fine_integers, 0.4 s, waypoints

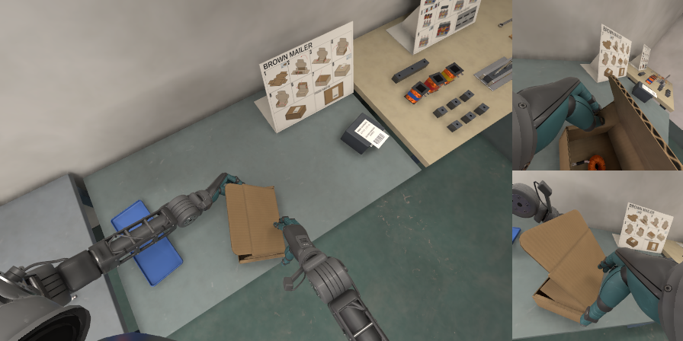R 307 -11 959, -16 24 -96, 83 55 0, 96, tips 15 -10 123, 21 104 125, 4 104 125, -13 105 122. L 422 174 912, 35 -78 -53, -88 -46 10, 0, tips 15 -37 124, 20 -50 125, 4 -51 125, -12 -50 121. Base. Head 26 69. Camera 210 25 1737, 33 16 -93, 44 -90 0
30719,-1057,95870,-13642,-25366,-1989,9600,1515,-1023,12343,2080,10420,12474,424,10400,12529,-1277,10483,12172,42219,17412,91234,20272,-11489,10444,0,1533,-3744,12428,2046,-5025,12545,446,-5129,12519,-1214,-5000,12128,0,0,0,4520,11987

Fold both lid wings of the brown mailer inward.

36041,5019,93077,-13607,-24951,-2310,9600,1517,-1032,12341,2077,10348,12515,426,10411,12528,-1280,10497,12169,42061,17632,90389,19674,-11253,11105,0,1794,-5994,11533,1964,-3852,12044,456,-4901,12406,-1154,-4638,11982,12,-2,0,4517,11987
